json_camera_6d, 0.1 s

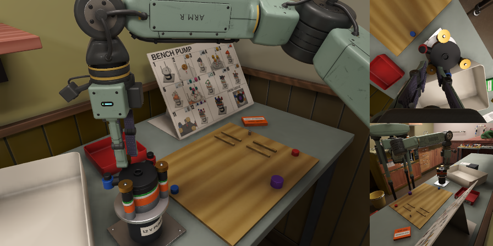R -117 57 482, 2 88 47, 1 47 -88, 23. Base. Camera 1237, -2 -88 -47
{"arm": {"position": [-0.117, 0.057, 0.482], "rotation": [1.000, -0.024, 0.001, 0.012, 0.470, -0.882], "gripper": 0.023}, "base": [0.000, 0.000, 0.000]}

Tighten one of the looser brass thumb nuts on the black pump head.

{"arm": {"position": [-0.117, 0.056, 0.481], "rotation": [0.872, 0.217, -0.439, -0.490, 0.421, -0.764], "gripper": 0.014}, "base": [0.000, 0.000, 0.000]}
